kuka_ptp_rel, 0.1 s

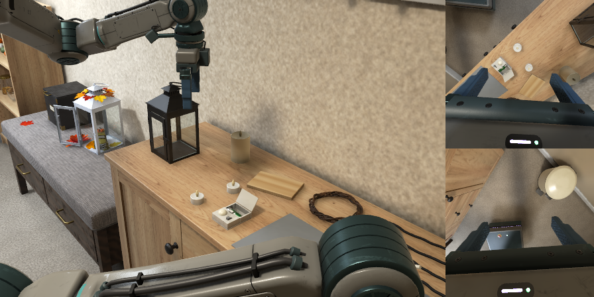R joints 45 0 64 0 -109 0, 725 -239 1020, 0 0 -100, 0 -100 0, 110. L joints 9 59 109 63 -109 18, 461 505 1100, 0 0 -100, 0 100 0, 110. Torso joints 910. Camera 642 -521 1472, -9 89 -45, 99 10 -1

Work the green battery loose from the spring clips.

L: PTP_REL {A1 0.52, A2 -0.74, A3 -1.18, A4 -0.73, A5 0.11, A6 -1.60}
